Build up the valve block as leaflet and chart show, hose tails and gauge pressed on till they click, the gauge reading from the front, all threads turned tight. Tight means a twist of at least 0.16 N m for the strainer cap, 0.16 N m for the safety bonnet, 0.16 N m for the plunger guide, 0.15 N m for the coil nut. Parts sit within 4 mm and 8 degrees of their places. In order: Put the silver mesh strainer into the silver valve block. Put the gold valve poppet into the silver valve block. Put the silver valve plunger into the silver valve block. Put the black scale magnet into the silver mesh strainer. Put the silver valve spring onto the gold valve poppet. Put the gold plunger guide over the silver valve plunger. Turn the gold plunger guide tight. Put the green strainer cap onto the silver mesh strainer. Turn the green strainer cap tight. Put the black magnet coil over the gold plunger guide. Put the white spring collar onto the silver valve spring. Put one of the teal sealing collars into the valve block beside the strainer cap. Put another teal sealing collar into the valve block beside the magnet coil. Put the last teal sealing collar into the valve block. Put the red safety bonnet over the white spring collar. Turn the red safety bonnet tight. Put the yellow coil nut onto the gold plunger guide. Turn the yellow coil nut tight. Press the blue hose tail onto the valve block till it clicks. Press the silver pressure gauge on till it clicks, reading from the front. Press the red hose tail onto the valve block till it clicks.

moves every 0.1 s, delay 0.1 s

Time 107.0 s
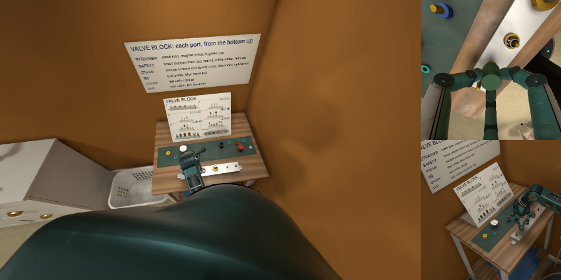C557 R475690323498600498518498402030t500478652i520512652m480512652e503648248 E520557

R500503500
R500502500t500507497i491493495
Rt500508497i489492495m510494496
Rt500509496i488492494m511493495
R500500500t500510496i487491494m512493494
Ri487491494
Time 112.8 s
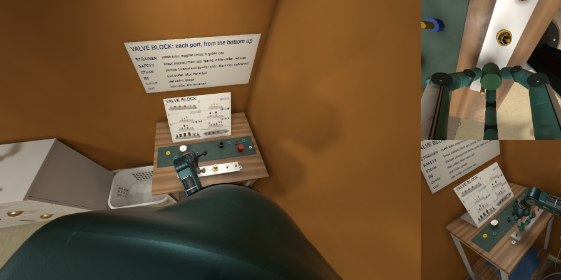C557 R475691323501600499506499400033t500475652i522513653m479512652e502648248 E520557

R500500500501519501500t500512494i483490491m516491491
R500500499500543500500t500517491i476486485m524486485
R500500500500557500500t500516492i477487486m523487486
R499499500500561500500t500513494i481489490m519489490
R499498500500562499500t500505498i492495497m508495497
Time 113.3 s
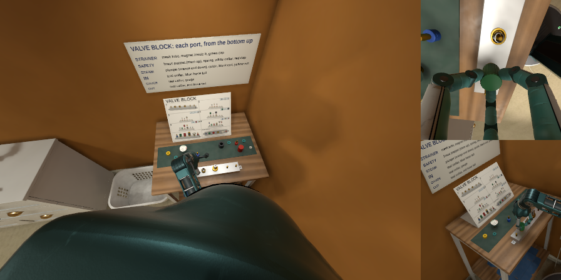C557 R475691323500600499480499402028t500478651i520511652m480511651e501647250 E520557

R499498500500560499500t500499500i500500501m499500500
R499498501500542499500t500498500i501501500m499501500
R499499501500519499500t500498500i501501500m498501500
Rt500498500i501501499m498501500
R500499499499501500500t500497500i501501499m497502500
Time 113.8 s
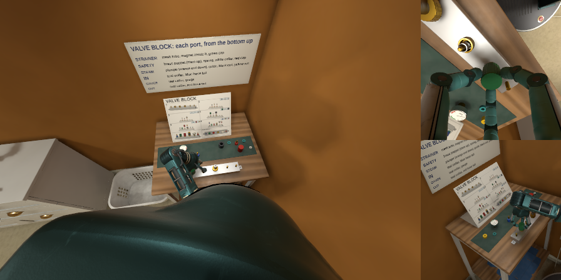C557 R475691323500600501410500457034t500475651i523513653m479512652e494645260 E520557

Rt500498500m498501500
Ri502501500
R500501500500498500500t500499500m498501500
R500501500500480500500t500498501
R500500500500457500500i501501501m498501501
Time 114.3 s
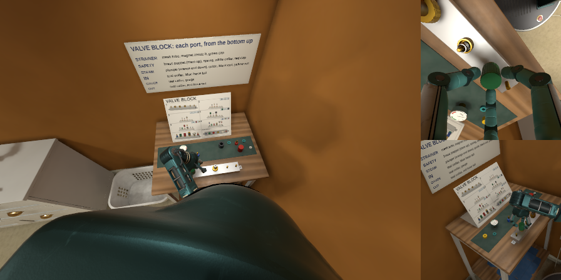C557 R475690323500600500410500457039t500472651i524514652m476514652e494645261 E520557

R501500499500442500500
R501500499500438501500t500501500i499500500m500500501
R501500499500438501500t500505500i495497500m504497500
R500500500501440501500m505497500
R500499501501458501500t500504500i495497500m505497500
